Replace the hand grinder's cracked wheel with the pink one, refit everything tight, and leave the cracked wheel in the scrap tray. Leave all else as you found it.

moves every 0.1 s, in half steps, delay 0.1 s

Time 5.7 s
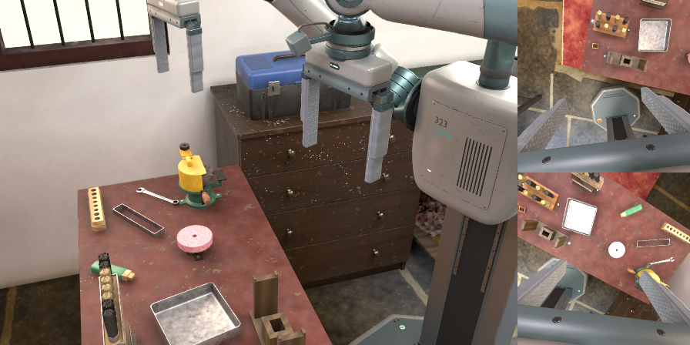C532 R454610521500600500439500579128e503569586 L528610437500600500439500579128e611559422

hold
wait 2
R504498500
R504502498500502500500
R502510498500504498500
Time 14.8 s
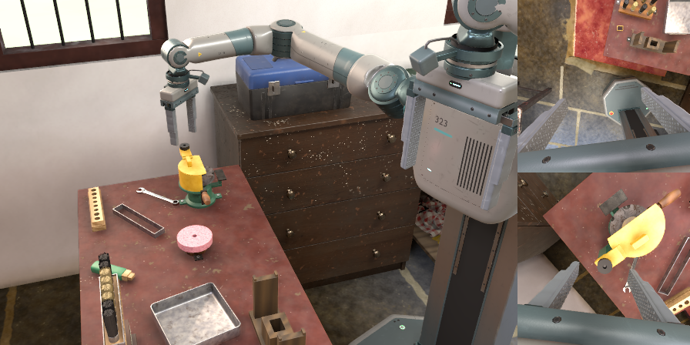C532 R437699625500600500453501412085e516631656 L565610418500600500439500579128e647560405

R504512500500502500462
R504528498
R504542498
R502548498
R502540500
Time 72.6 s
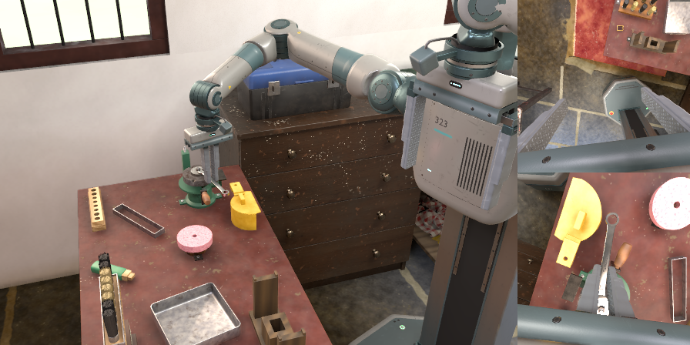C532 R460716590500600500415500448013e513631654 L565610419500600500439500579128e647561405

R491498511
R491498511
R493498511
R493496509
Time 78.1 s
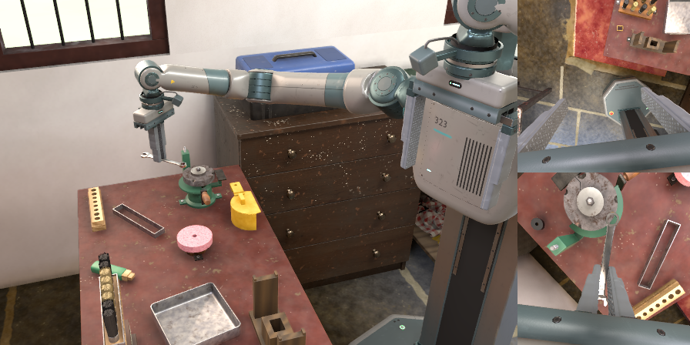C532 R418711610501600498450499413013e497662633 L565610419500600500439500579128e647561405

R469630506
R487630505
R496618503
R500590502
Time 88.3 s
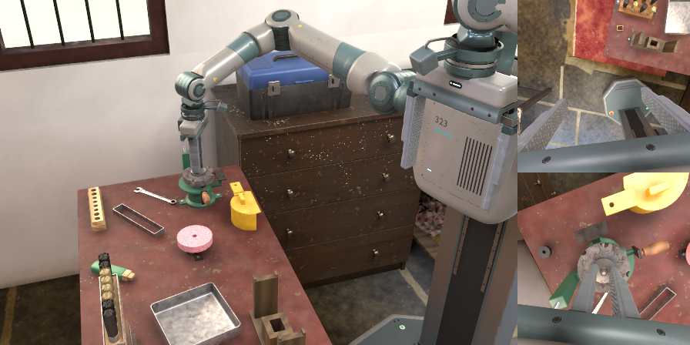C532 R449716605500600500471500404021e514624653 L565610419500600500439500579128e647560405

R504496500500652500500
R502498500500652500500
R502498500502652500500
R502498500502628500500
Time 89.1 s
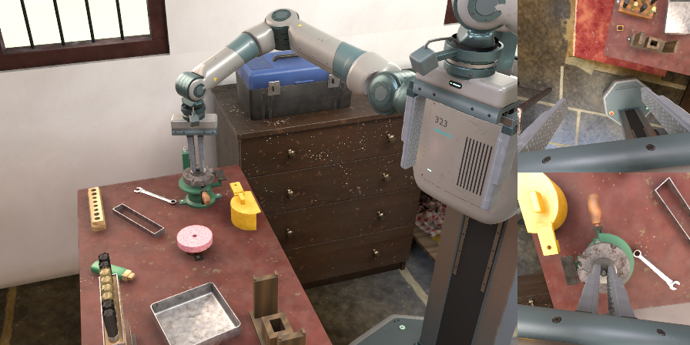C532 R449716605500600500400500502012e514623653 L565610419500600500439500579128e647560405

R502496500500436500500
R502496500500390500500
R502496500500364500500
R502496500500352500500
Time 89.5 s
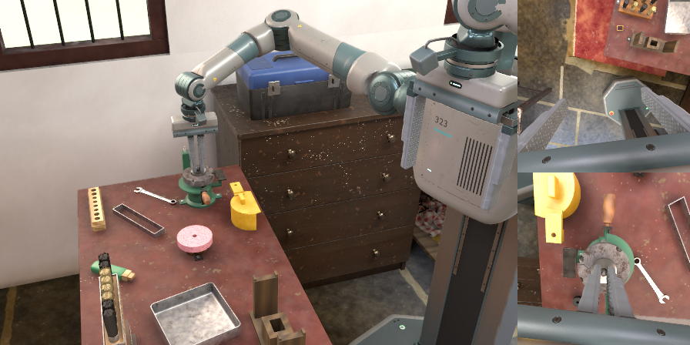C532 R449716605500600500405500468011e514624653 L565610419500600500439500579128e647560405

R502496500500350502500
R502496500500348502500
R502496500500348502500
R502496500500348500500
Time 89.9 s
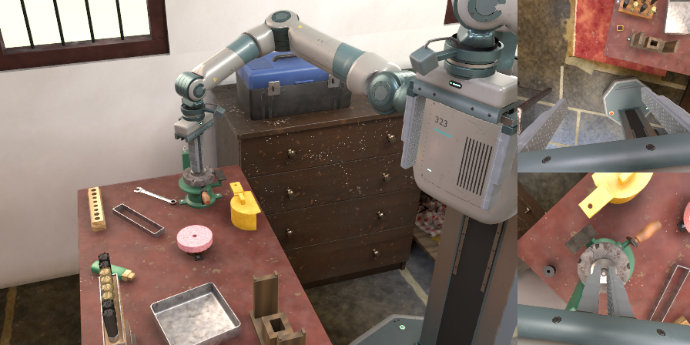C532 R449716605500600500458500409011e514625653 L565610419500600500439500579128e647560405

R502496500500346500500
R502496500498346500500
R502496500498346500500
R502496500500348500500
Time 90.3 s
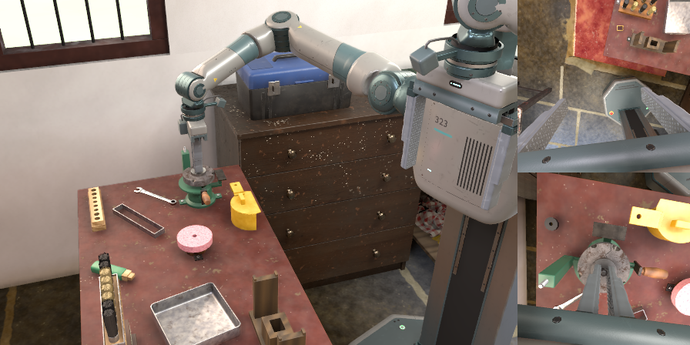C532 R449716605500600500539500408011e514625654 L565610419500600500439500579128e647560405

R502496500500348500500
R502496500500348500500
R502496500500346500500
R502496500500346500500
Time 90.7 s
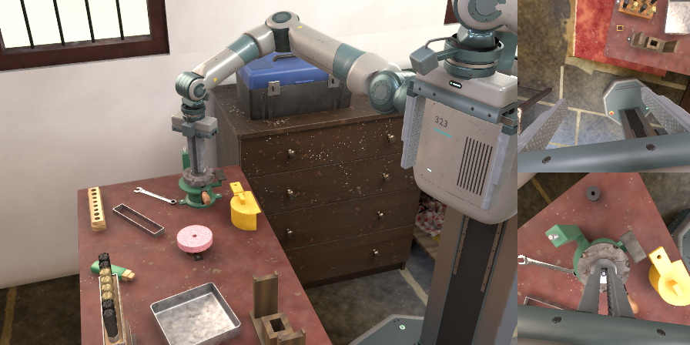C532 R449716605500600500594500467011e515625654 L565610419500600500439500579128e647560405

R502496500500346500500
R502496500500348500500
R502496500500348500500
R502496500500348500500
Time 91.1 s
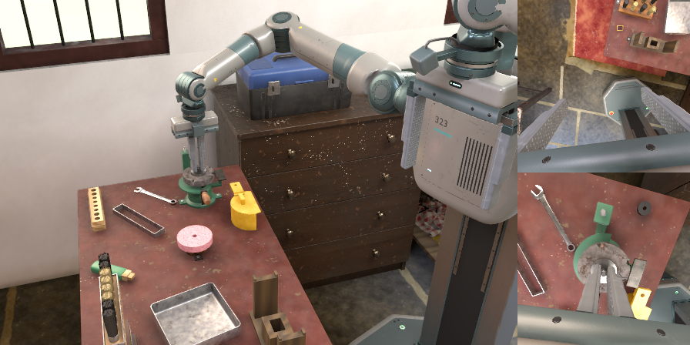C532 R449716605500600500588500547011e515626654 L565610419500600500439500579128e647560405

R502496500500346500500
R502496500500346500500
R502496500500346500500
R502496500500348500500
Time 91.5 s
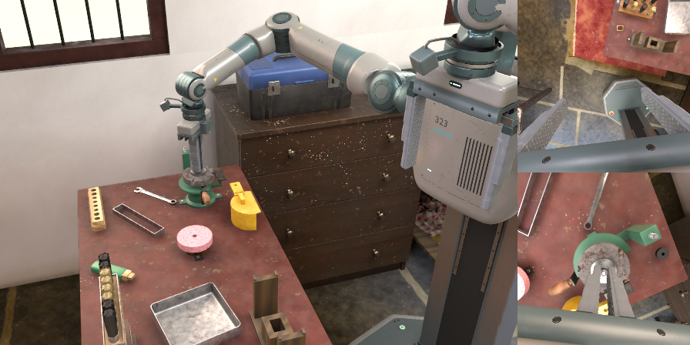C532 R449716605500600500524500597011e515626654 L565610419500600500439500579128e647560405

R502496500500364500500
R502496500500408500500
R502496500500450500500
hold
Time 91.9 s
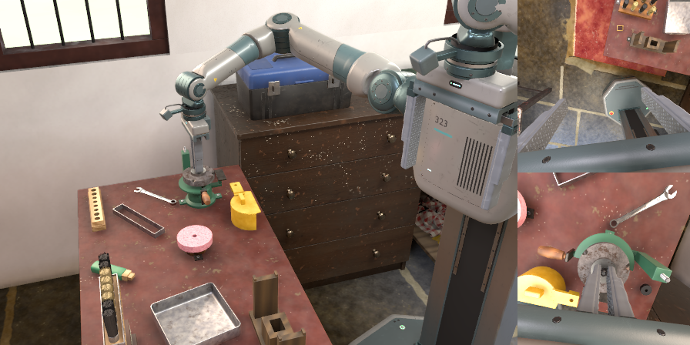C532 R449716605500600500459500591011e515626654 L565610419500600500439500579128e647560405

hold
hold
hold
R502496500500546500510
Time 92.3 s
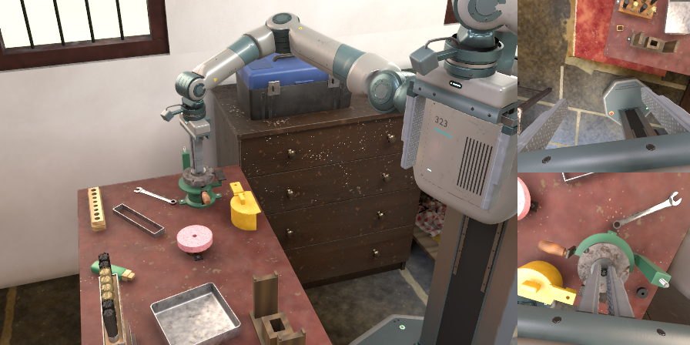C532 R449716605500600500454500589011e515626654 L565610419500600500439500579128e647560405

R502496500500592500500
R502496500500630500500
R504498500500644500500
R504498500500650500500
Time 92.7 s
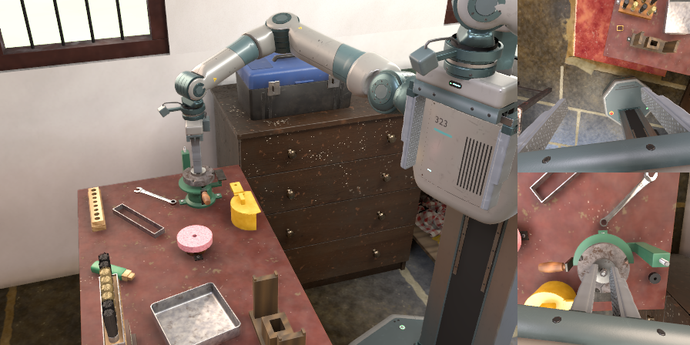C532 R449715605500600500499500600021e515626654 L565610419500600500439500579128e647560405

R504498500500652500500
R502498500500652500500
R502498500500652500500
R502498498500652500500
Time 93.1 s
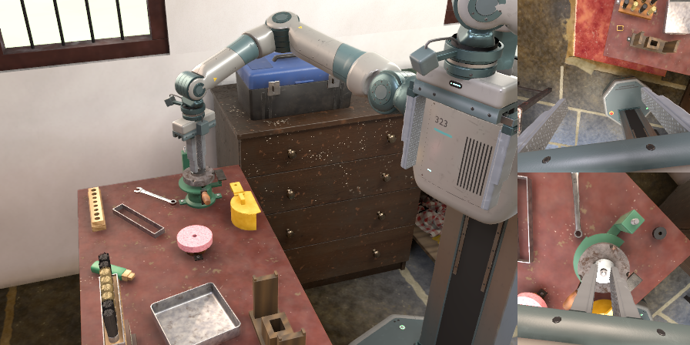C532 R449716605500600500572500569021e515625654 L565610419500600500439500579128e647560405

R504496498500652500500
R504496498500652500500
R504496500500652500500e498508500
R502498500500652500500
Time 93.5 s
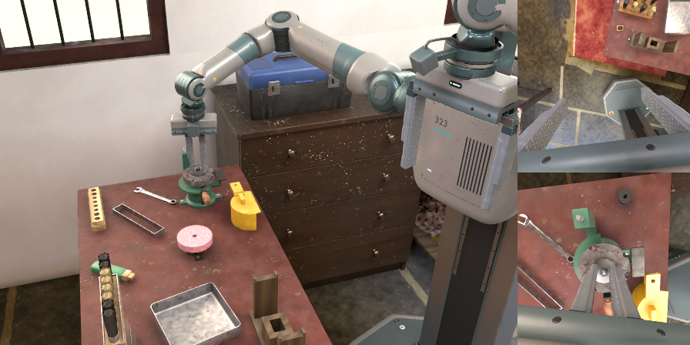C532 R449715605500600500600500493021e515625654 L565610419500600500439500579128e647560405

R502498500500652500500
R502498500500652500500
R504496500502652500500
R504496500502652500500
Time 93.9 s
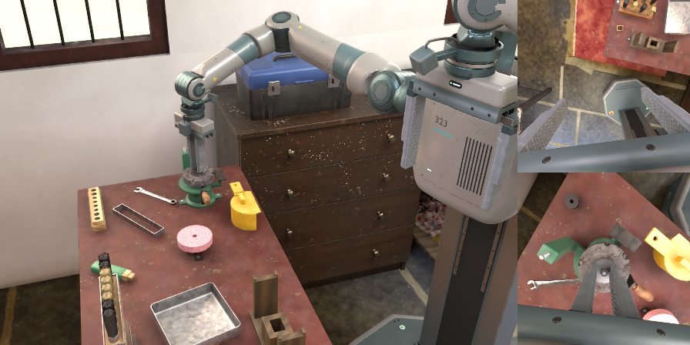C532 R449716605500600500563499422021e515625654 L565610419500600500439500579128e647560405

R504496500502652500500
R502498500500652502500
R502498500500652502500
R502498500500652500500
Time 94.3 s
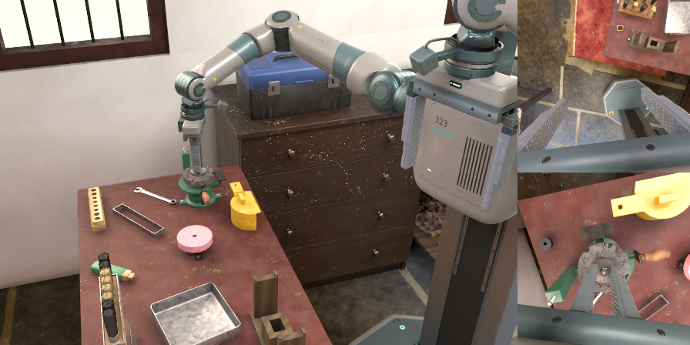C532 R449716605500600500485500401021e515625654 L565610419500600500439500579128e647560405

R504496498500650500500
R502496498500652500500
R504496500500652500500
R504498500500650500500
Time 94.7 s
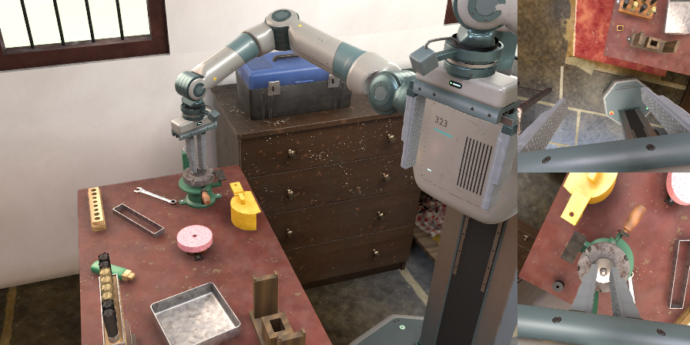C532 R449716605500600500417500444021e514624653 L565610419500600500439500579128e647560405

R502496500500616500500
R502498500500572500479
R502498500500536500500
R502498500
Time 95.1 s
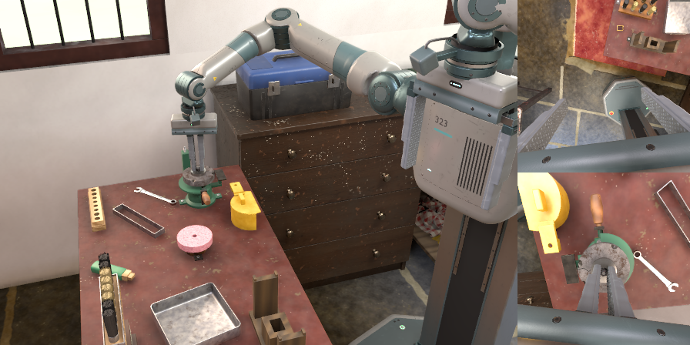C532 R449715605500600500400500500012e514623653 L565610419500600500439500579128e647560405

R502498500500472500500
R502498500500422500500
R502498500500380502500
R502498500500358502500
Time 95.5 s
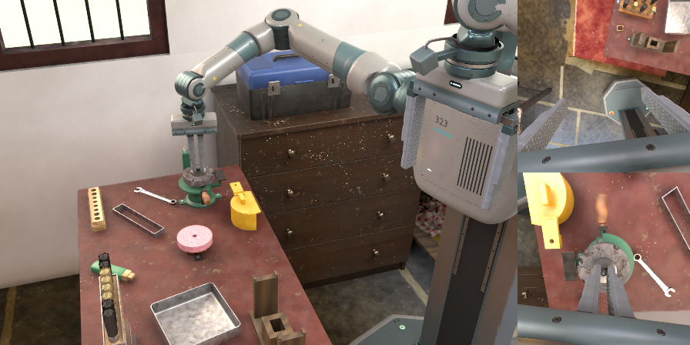C532 R449715605501600500402501481011e514623653 L565610419500600500439500579128e647560405

R502498500500352502500
R502498500500348502500
R502498500500348500500
R502498500500348500500
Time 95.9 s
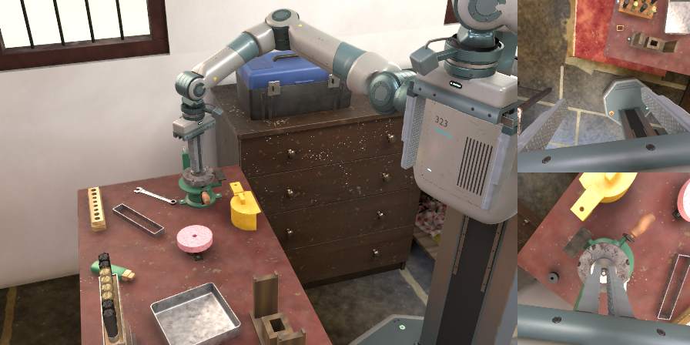C532 R449715605500600500446500416011e514624653 L565610419500600500439500579128e647560405

R502498500500348500500
R502498500500346500500
R502498500500346500500
R502498500500346500500
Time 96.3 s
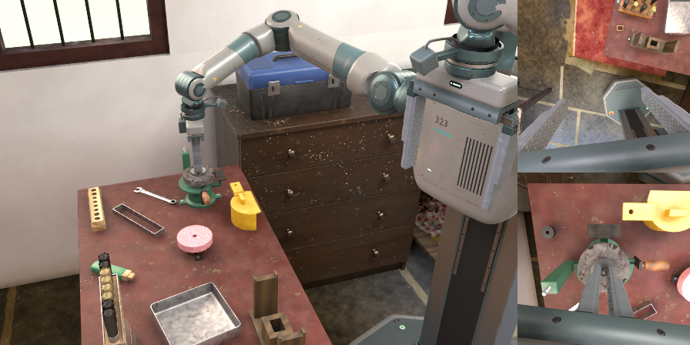C532 R449715605500600500525500403011e514624654 L565610418500600500439500579128e647560405

R502498500498348500500
R502498500498348500500
R502498500500348500500
R502498500500346500500
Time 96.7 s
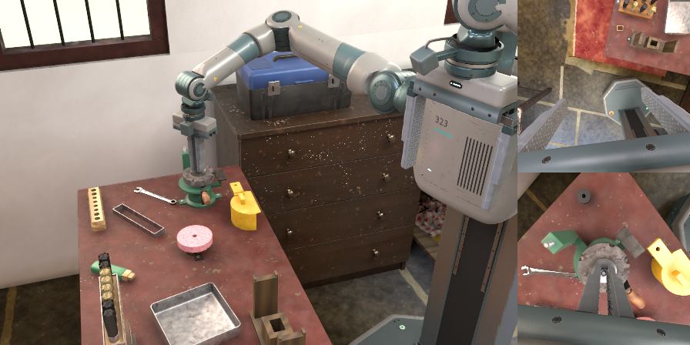C532 R449715605500600500588500453011e515625654 L565610419500600500439500579128e647560405

R502498500500346500500
R502498500500346500500
R502498500500348500500
R502498500500348500500
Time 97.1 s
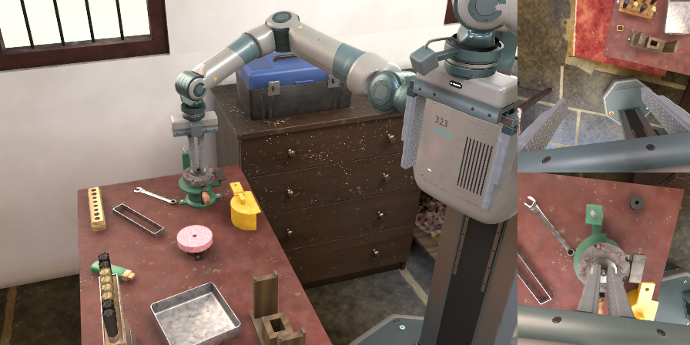C532 R449715605500600500594500534011e515625654 L565610419500600500439500579128e647560405

R502498500500348500500
R502498500500346500500
R502498500500346500500
R502498500500346502500
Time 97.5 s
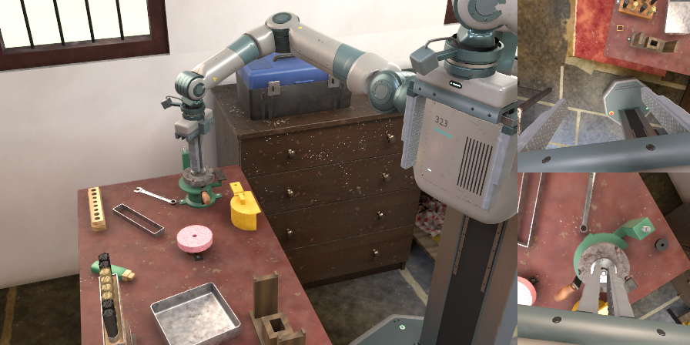C532 R449715605501600500538500592011e515626654 L565610419500600500439500579128e647560405

R502498500498348502500
R502498500498376500500
R502498500500420500500
hold
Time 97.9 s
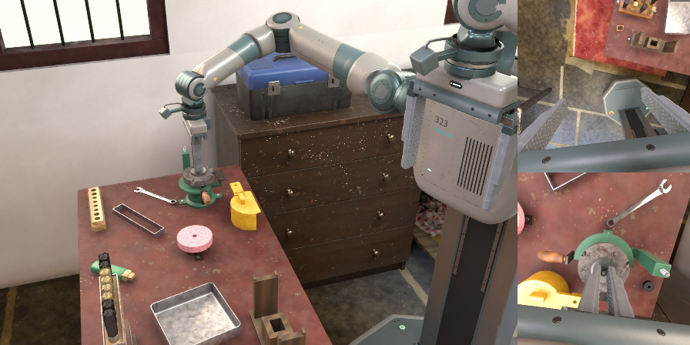C532 R449715605500600500464500593011e515626654 L565610418500600500439500579128e647560405

hold
hold
hold
R502498500500508500510
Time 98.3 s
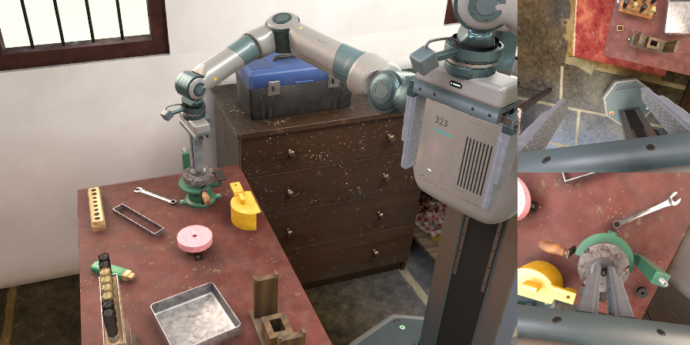C532 R449715605500600500454500589011e515626654 L565610419500600500439500579128e647560405

R502498500500546500500
R502498500500590500500
R504496500500626500500
R504496500500642500500
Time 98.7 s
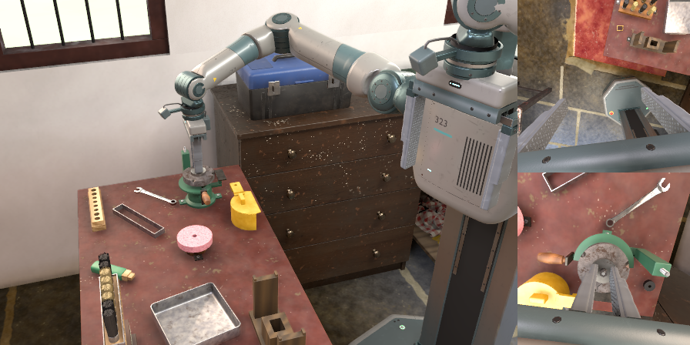C532 R449715605500600500480500598021e515626654 L565610419500600500439500579128e647560405

R504496500500648500500
R502498500500650500500
R502498500500652500500e498508500
R502498500500652500500
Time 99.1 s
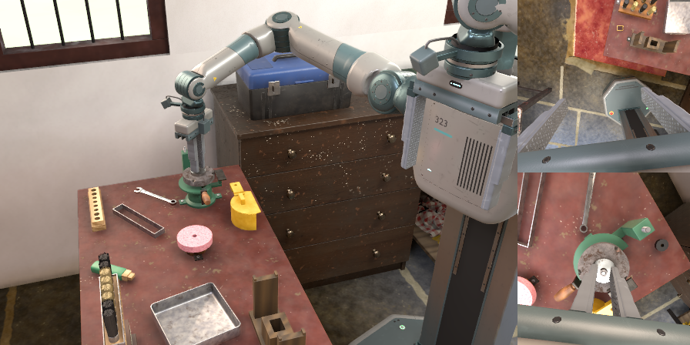C532 R449715605500600500556500583021e515625654 L565610419500600500439500579128e647560405

R504498498500652500500
R504498500500652500500
R504496498500652500500
R502496500502652500500
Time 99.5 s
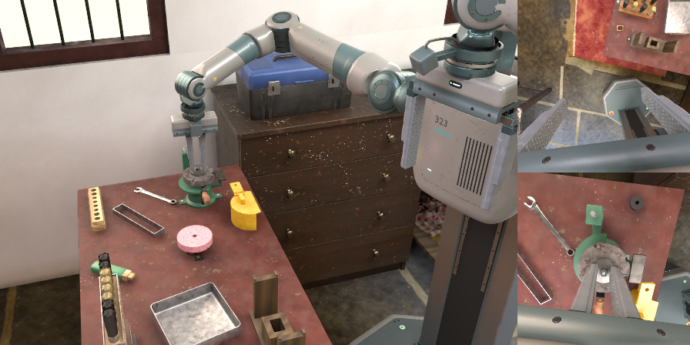C532 R449715605500600500599500514021e515626654 L565610419500600500439500579128e647560405

R502496500502652500500
R502498500500652500500
R502498500500652502500
R502496500500652502500
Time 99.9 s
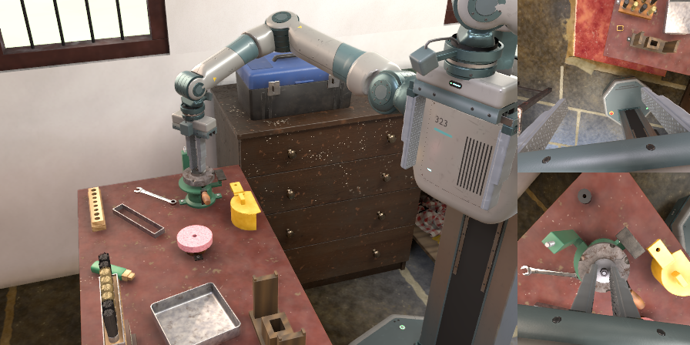C532 R449715605501600500578500437021e515625654 L565610419500600500439500579128e647560405

R504496498500652500500
R504496498500652500500
R504498500500652500500
R502498500500652500500
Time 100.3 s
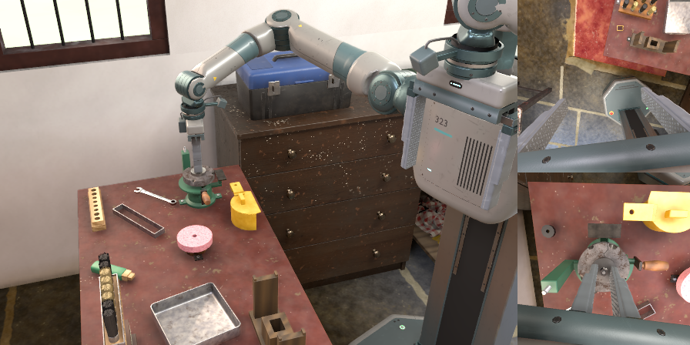C532 R449715605500600500506500400021e515624654 L565610419500600500439500579128e647560405

R502498500500652500500
R502496500500652500500
R504496500500652500500e498508500
R504496500500652500500
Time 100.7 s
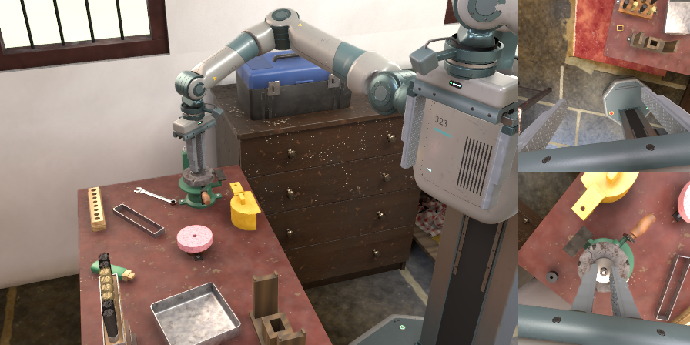C532 R449715605500600500431500428021e514623653 L565610419500600500439500579128e647560405

R504498500500648500500
R504498500500616500500
R502498500500574500479
hold
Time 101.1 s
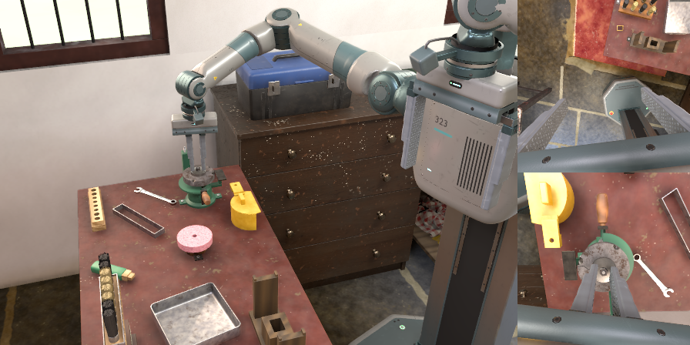C532 R449715605500600500400500493021e515623653 L565610419500600500439500579128e647560405

hold
R502498500500470500500
R502498500500422500500
R502496500500382500500
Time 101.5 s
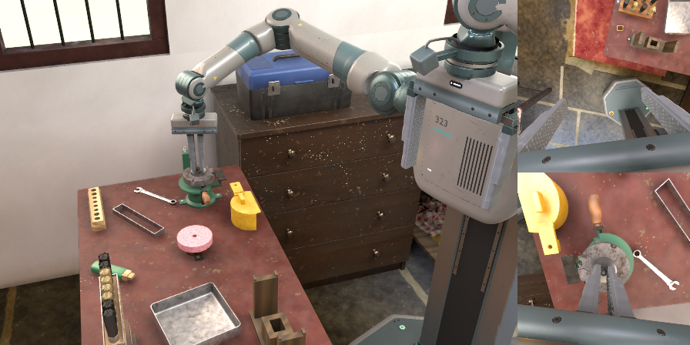C532 R449715605500600500400500495011e515623653 L565610419500600500439500579128e647560405

R502496500500360500500
R502496500502352502500
R502496500500348502500
R502496500500348502500
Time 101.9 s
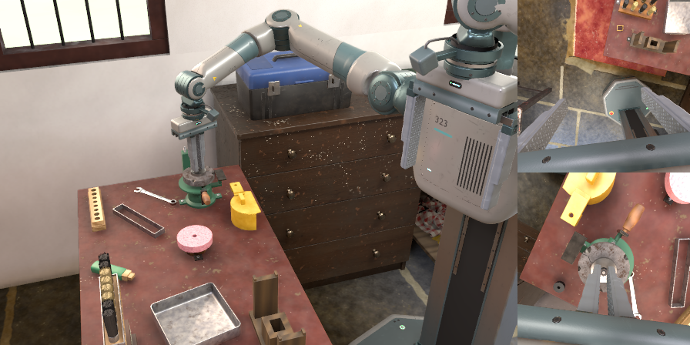C532 R449715605500600500430500429011e515624654 L565610419500600500439500579128e647560405

R502496500500348502500
R502496500500348502500
R502496500500346500500
R502496500500346500500
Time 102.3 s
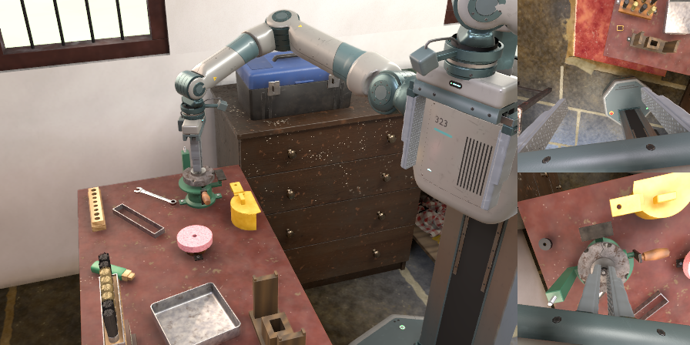C532 R449715605500600500505500400011e515624654 L565610419500600500439500579128e647560405

R502496500500346502500
R502496500500348502500
R502496500500348502500
R502496500500348500500
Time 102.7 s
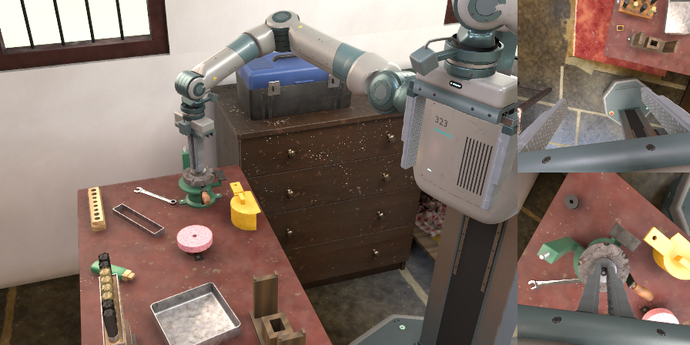C532 R449715604500600500577500436011e515625654 L565610418500600500439500579128e647560405

R502496500500346500500
R502496500500346502500
R502496500500346502500
R502496502500346502500
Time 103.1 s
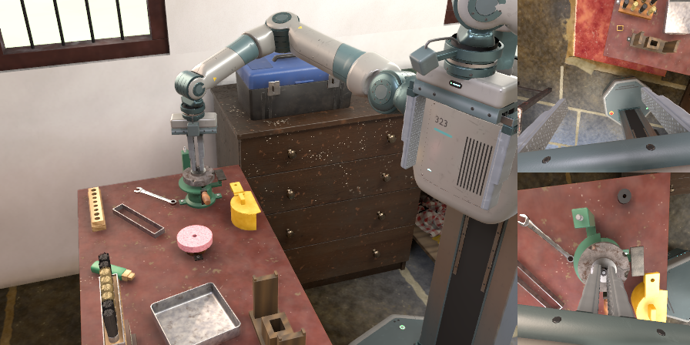C532 R449715604501600500599499514011e515626654 L565610419500600500439500579128e647560405

R502496502500348502500
R502496502500348502500
R502496500500348500500
R502496500500346500500
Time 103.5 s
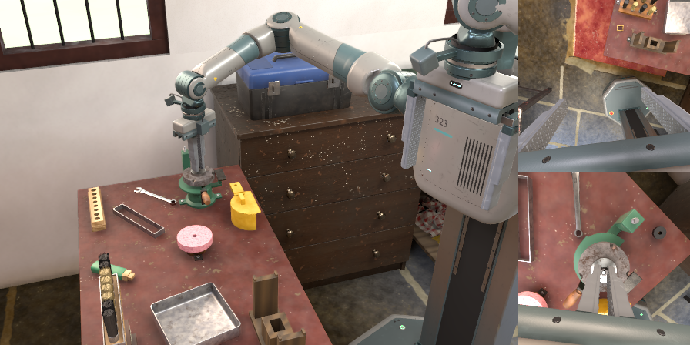C532 R449715605500600500557500582011e515626654 L565610418500600500439500579128e647560405

R502496500500346500500
R502496500500348500500
R502496500500376502500
R502496500500420502500
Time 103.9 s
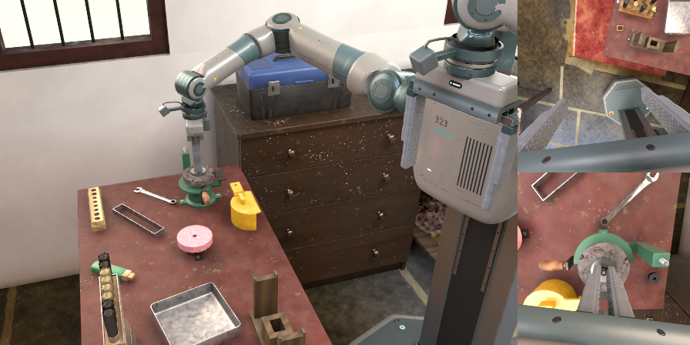C532 R449715605501600500478500597011e515626654 L565610419500600500439500579128e647560405

hold
hold
hold
hold
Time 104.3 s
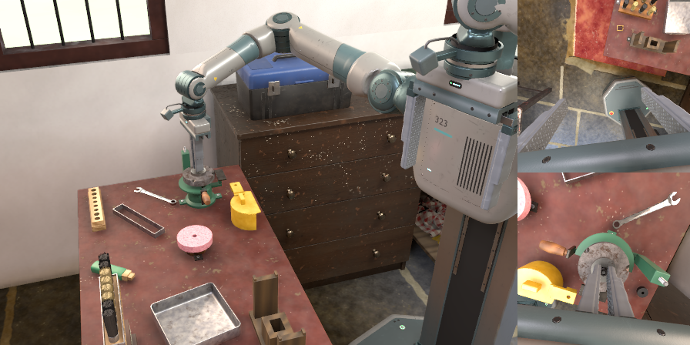C532 R449715605500600500454500589011e515626654 L565610419500600500439500579128e647560405

R502496500500508500510
R502496500500546500500
R502498500500590500500
R502498500500624500500
